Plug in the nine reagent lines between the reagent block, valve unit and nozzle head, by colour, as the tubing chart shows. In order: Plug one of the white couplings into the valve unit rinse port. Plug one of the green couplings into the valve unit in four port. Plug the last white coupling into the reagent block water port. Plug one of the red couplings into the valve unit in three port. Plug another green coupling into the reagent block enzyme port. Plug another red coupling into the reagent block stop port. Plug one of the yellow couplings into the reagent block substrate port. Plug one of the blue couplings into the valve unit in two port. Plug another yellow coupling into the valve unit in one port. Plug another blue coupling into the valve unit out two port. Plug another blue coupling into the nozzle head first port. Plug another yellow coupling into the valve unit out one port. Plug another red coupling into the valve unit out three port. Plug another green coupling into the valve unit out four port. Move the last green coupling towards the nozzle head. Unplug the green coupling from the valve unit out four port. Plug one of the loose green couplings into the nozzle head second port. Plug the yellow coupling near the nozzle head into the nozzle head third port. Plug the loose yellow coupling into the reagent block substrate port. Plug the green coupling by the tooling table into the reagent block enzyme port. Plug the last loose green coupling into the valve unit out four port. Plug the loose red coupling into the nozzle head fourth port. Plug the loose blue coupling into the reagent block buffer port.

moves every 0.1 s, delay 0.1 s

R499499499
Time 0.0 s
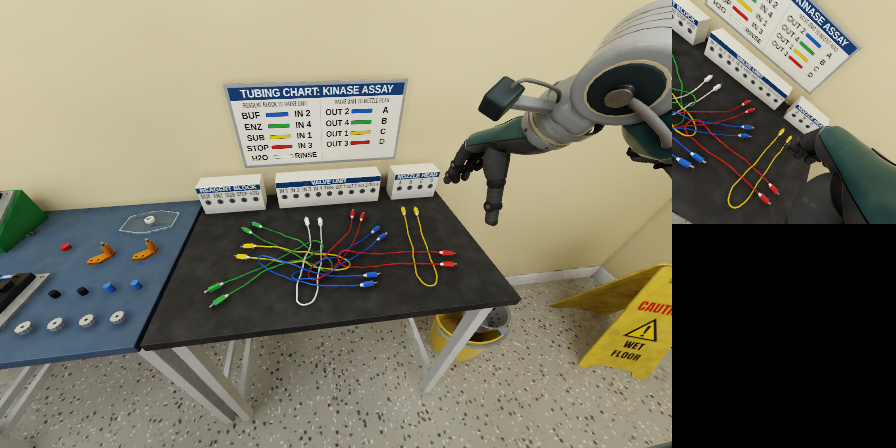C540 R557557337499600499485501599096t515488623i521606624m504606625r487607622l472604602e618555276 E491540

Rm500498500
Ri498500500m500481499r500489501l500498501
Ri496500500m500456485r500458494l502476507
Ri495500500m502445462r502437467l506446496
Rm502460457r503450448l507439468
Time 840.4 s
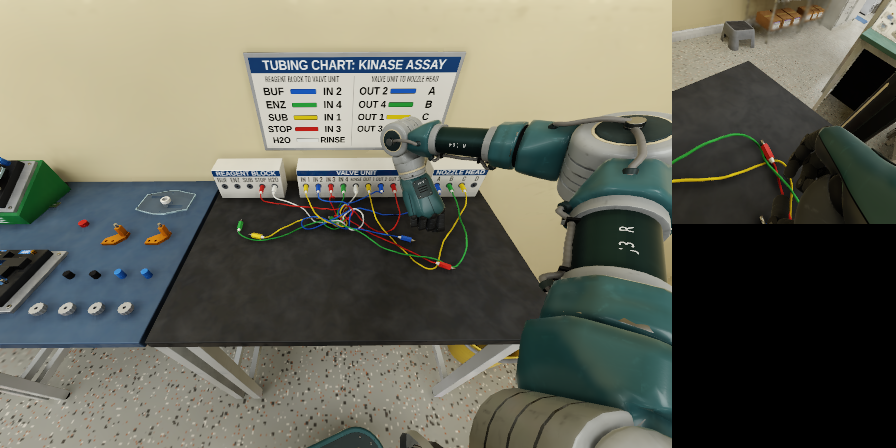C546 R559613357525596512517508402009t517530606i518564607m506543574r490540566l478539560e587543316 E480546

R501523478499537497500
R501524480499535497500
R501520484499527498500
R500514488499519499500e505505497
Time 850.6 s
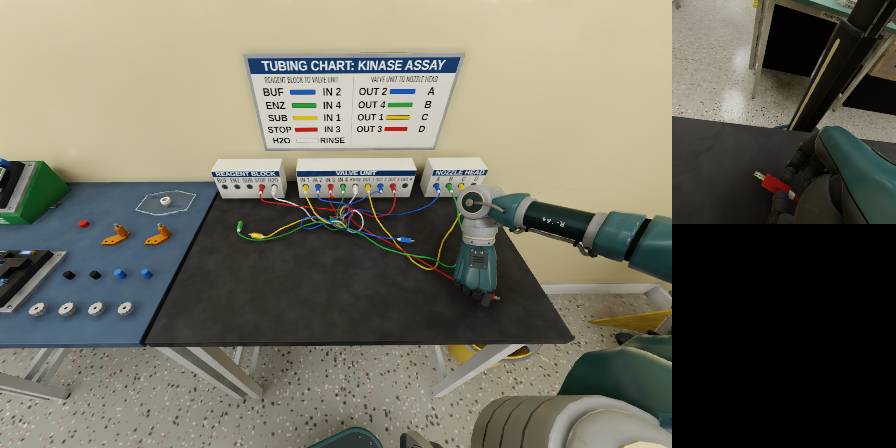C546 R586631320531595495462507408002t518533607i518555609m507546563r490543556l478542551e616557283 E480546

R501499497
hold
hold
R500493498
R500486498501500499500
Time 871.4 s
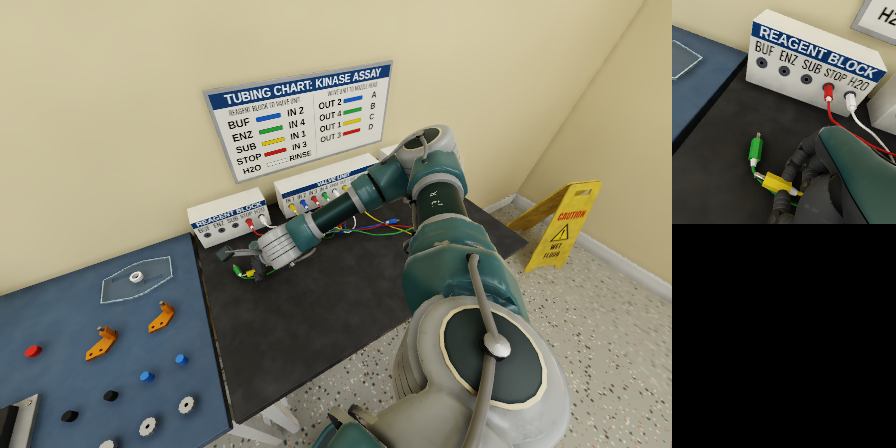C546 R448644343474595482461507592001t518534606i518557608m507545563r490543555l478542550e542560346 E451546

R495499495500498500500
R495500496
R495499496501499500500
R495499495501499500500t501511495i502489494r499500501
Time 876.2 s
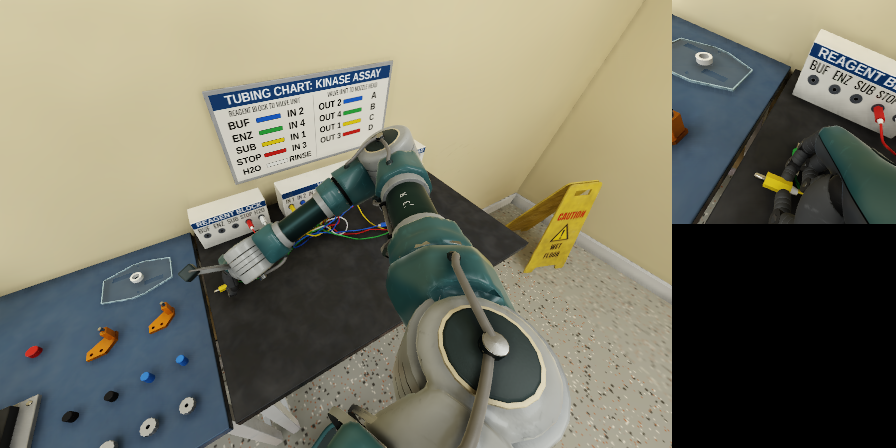C546 R433644333476595480452506587001t517535606i518557608m507545563r489543556l478542550e526561347 E451546

hold
hold
hold
R497499495
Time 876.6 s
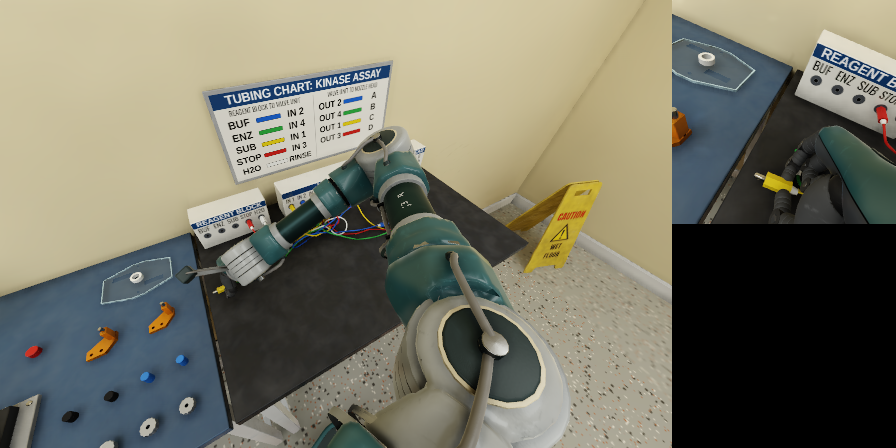C546 R432644332476595480452506588001t517535606i518557608m507545563r489543556l478542550e525561347 E451546

R495499493
hold
hold
hold
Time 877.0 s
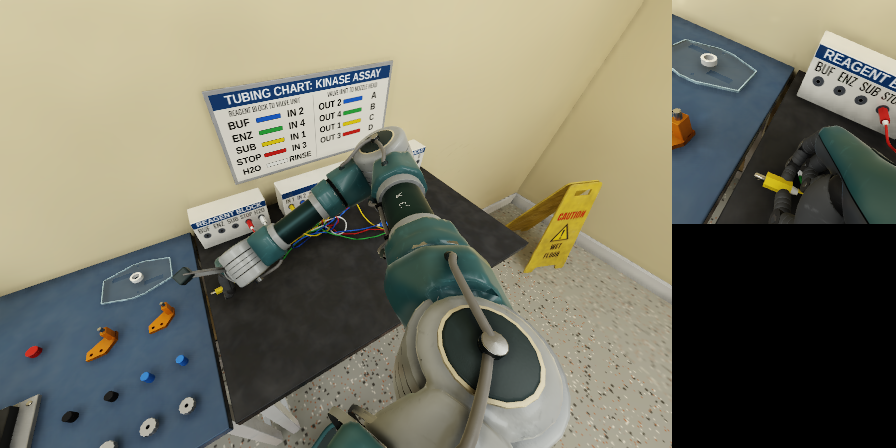C546 R431644331476595480452506588001t517535606i518557608m507545563r489543556l478542550e524561347 E451546

hold
hold
hold
hold
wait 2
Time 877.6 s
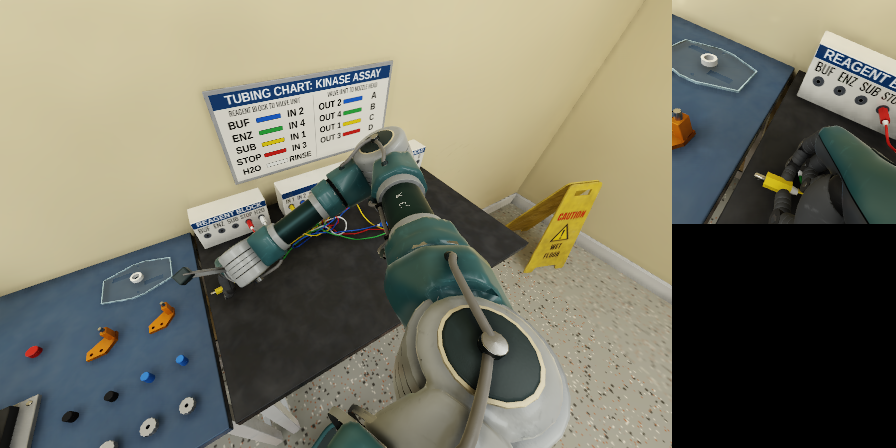C546 R431644331476595480452506588001t517535606i518557608m507545563r489543556l478542550e524561347 E451546

hold
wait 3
R496499495
R495499493
R495500494
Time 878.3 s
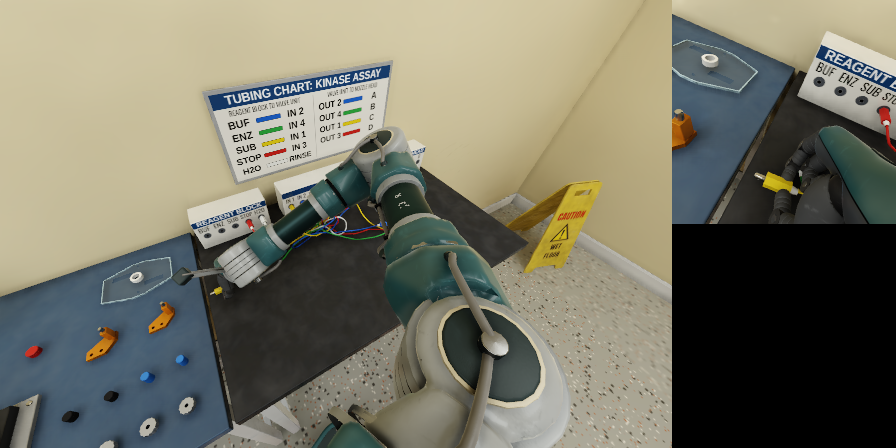C546 R430644331476595480452506588001t517535606i518557608m507545563r489543556l478542550e523561347 E451546

R497500495
hold
hold
hold
R497499495
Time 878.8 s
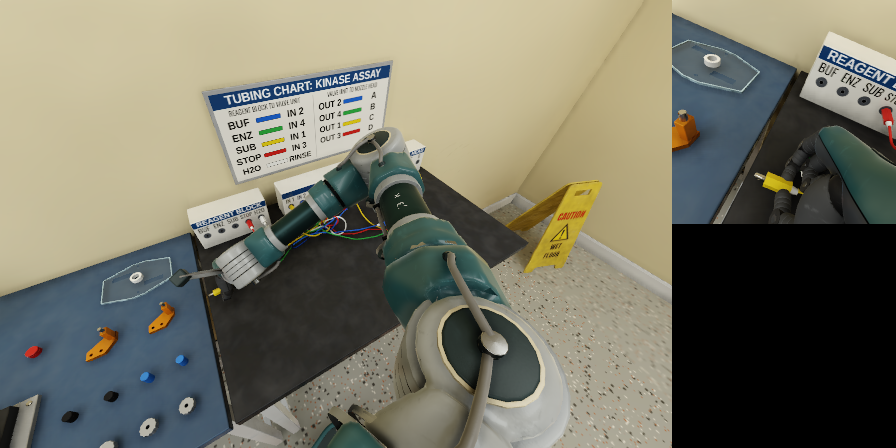C546 R430644330476595480452506587001t517535606i518557608m507545563r489543556l478542550e522562347 E451546

R495499494
R495499494
hold
hold
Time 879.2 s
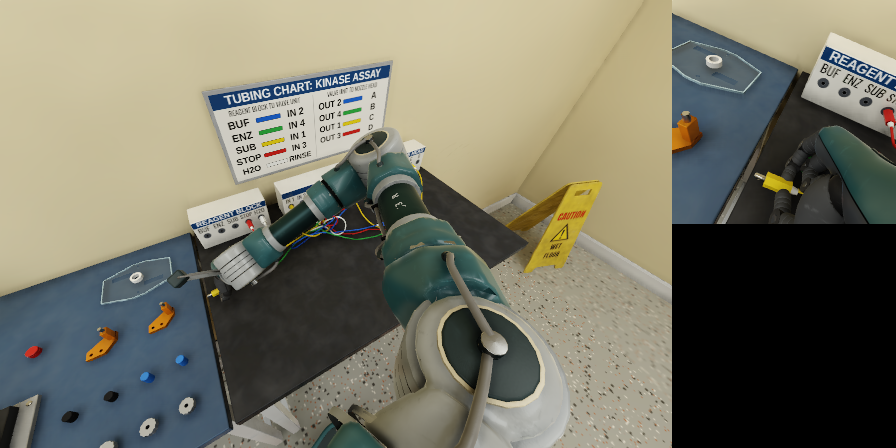C546 R429644330476595480452506588001t517535606i518557608m507545563r489543556l478542550e521562347 E451546

hold
R496499494
R495499493
hold
hold
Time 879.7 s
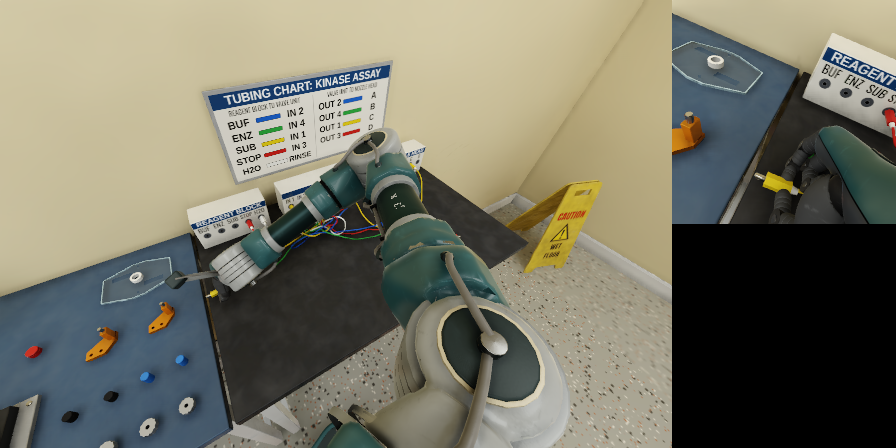C546 R429644329476595480452506588001t517535606i518557608m507545563r489543556l478542550e520562347 E451546

R497499495
hold
hold
hold
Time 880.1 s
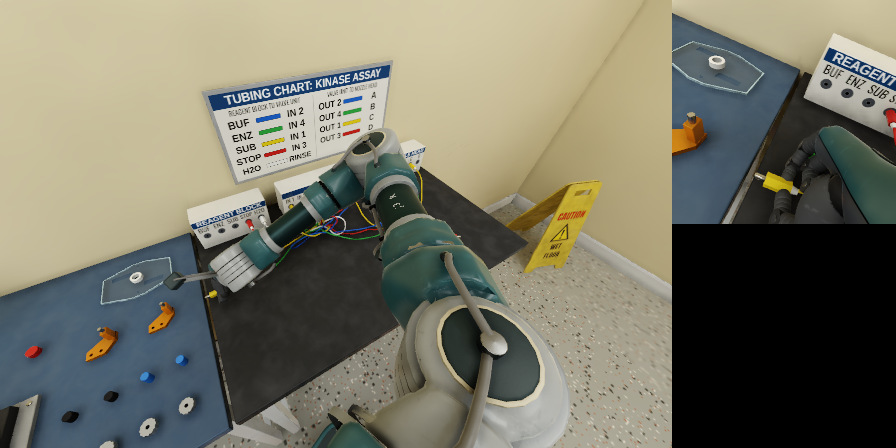C546 R428644329476595480452506588001t517535606i518557608m507545563r489543556l478542550e520562347 E451546

hold
hold
hold
hold
hold
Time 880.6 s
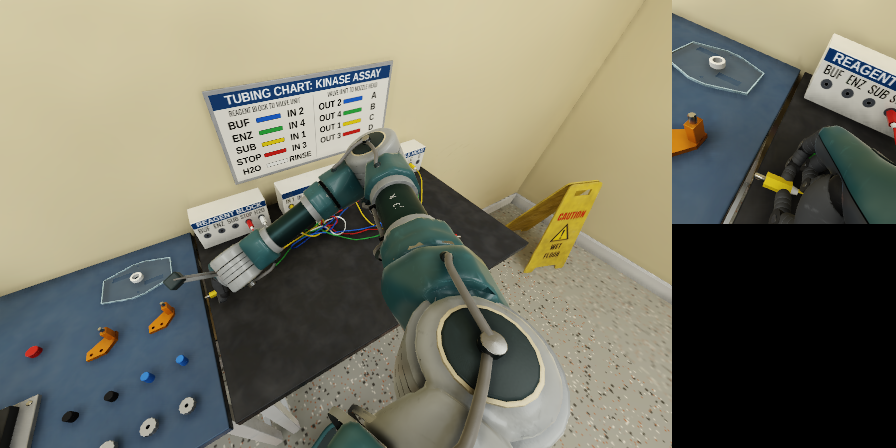C546 R428644329476595480452506588001t517535606i518557608m507545563r489543556l478542550e520562347 E451546

R506497502
R515495508
R520494513e525491501
R522494514t504519489i504482488
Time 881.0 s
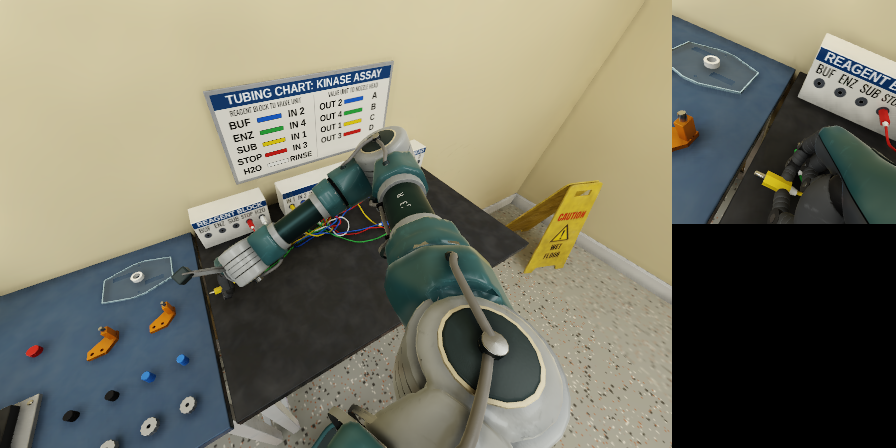C546 R434643332476595480452506587001t519535606i518556608m507545563r489543556l478542550e527560348 E451546

R520494514t503515492i503486491m500500499r500501499
R518495512t501510495i502490494
R510496507t501509496i502490495
hold
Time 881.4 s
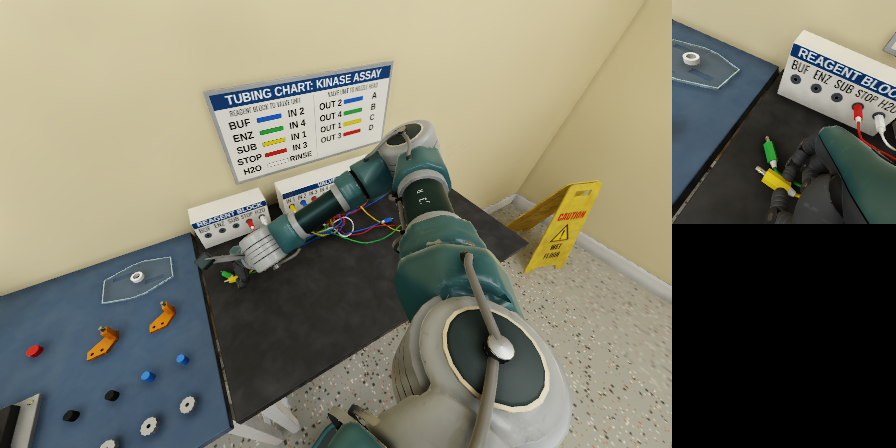C546 R440641338476595480452506587001t521535606i518557608m507545562r490544555l478542550e536558347 E451546

R500500499m500500501
hold
hold
hold
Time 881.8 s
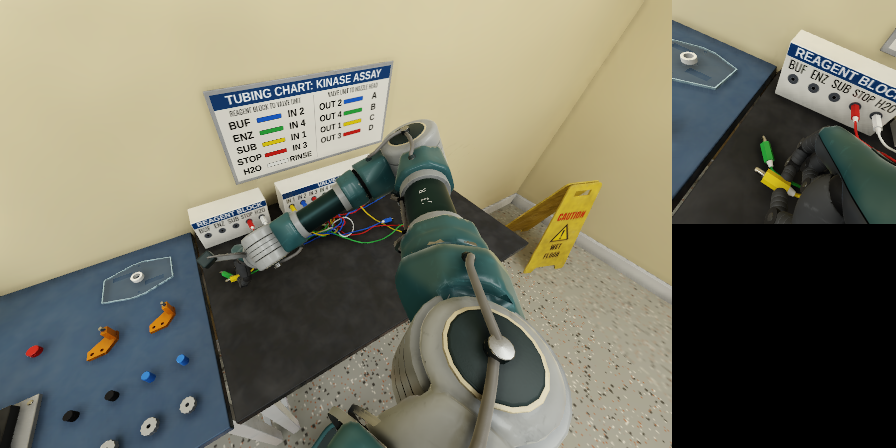C546 R441641338476595480452506587001t521535606i519557609m507545563r490544555l478542550e536558347 E451546

R501499499
hold
hold
Rt500510495i502489493
hold
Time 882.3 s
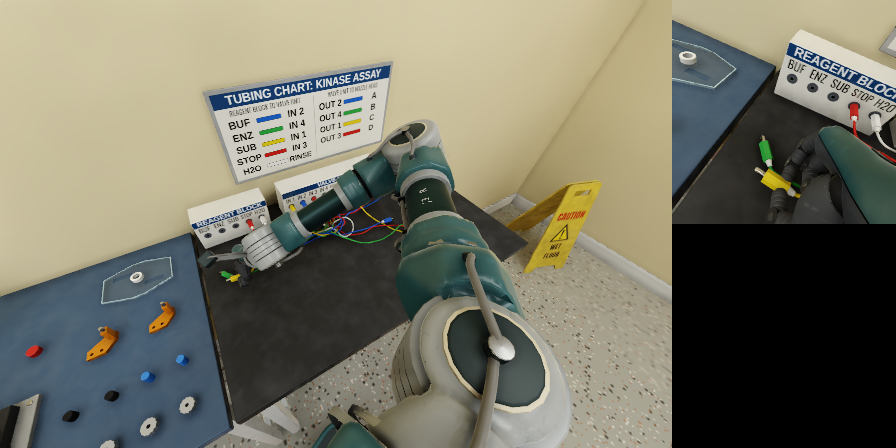C546 R441641338476595480452506587001t521535606i519557609m507545563r490544555l478542550e536558347 E451546

hold
hold
hold
R502496497501508502500
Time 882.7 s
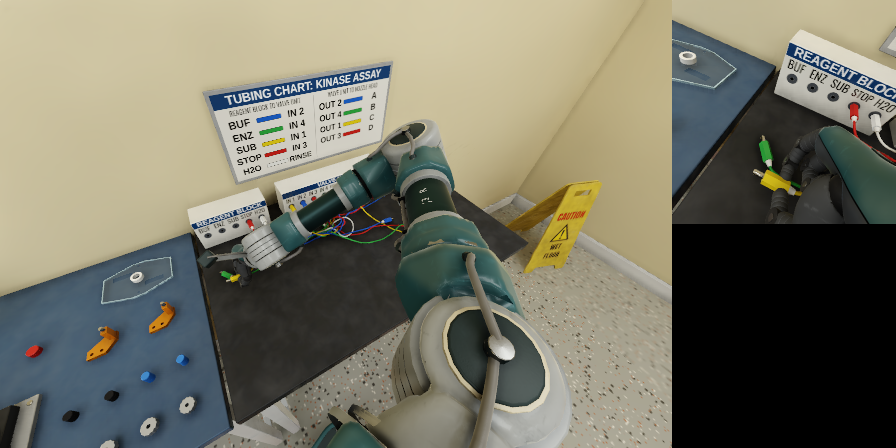C546 R441641338476595480452506587001t520535606i521557609m507545563r490544555l478542550e536558347 E451546

R505493496503518503500
R507491494505529504500
R508489493506536505500t500511495i500488492e475512501
R508488492508540505500t500513494i501486491e461513500
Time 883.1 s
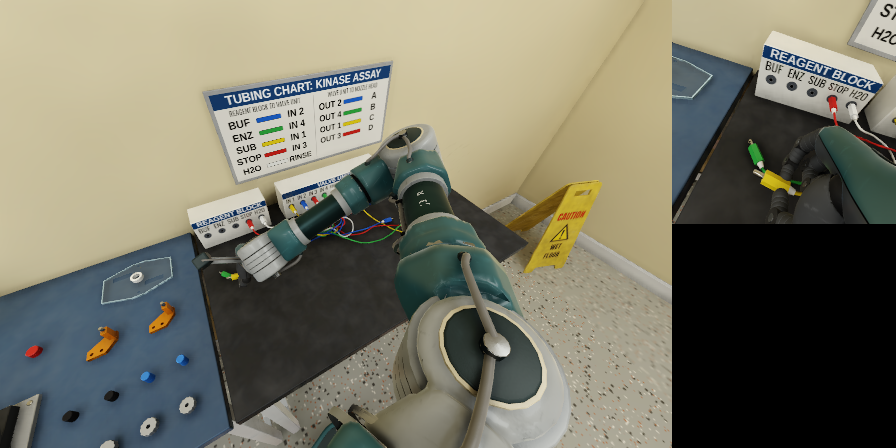C546 R443638337467594493481500598001t520535606i521557609m507545563r490544555l478542550e531562348 E451546

R508489491509542504500t501515492i500484489e450512498
R509491491509543502500t503517490i499482487e439503494
R508490492510543500500t503519489e434492490
R508490492510542498500t503521487i505481486e435486485
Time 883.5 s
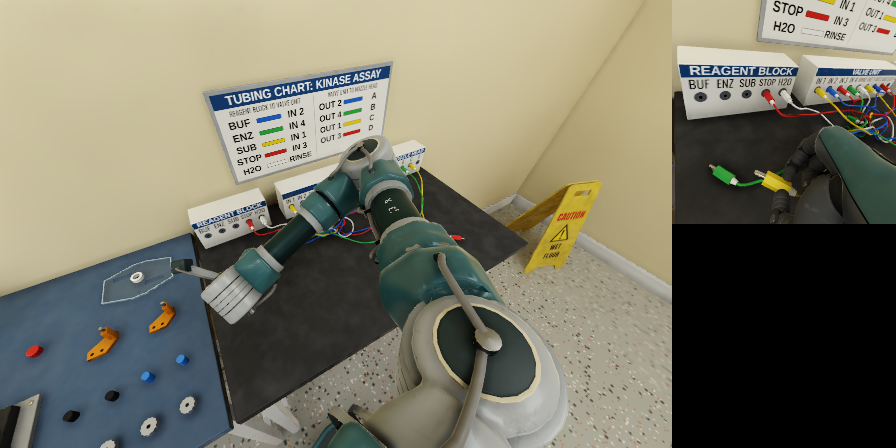C546 R447634335468591526540489591001t519534606i519556608m507545563r490544555l478542550e507563345 E451546

R507491493510541497500e440477482
R503494502509536496500e450476481
R497498513507530496500e464484484
R488505528503519497500e482494491
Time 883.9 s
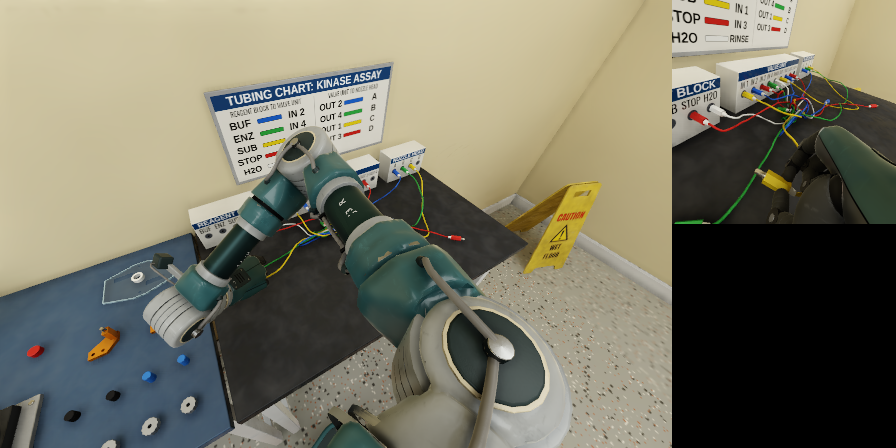C546 R450631336492587549580476554001t519535606i519556608m507545563r490544555l478542550e487556338 E451546

R480510539501508499500e490500495
R478512543t502519489i504482488e493504497
R478512542t502521488i505481486
R481511537
